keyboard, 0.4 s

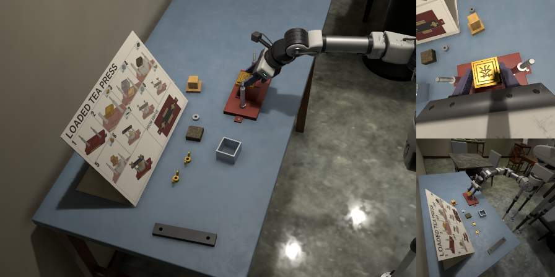R 65 1045 1076, -60 77 20, 32 1 95, 58. Base. Camera 1127, -4 78 62, 100 6 0

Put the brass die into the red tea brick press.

> f25 s1 x10
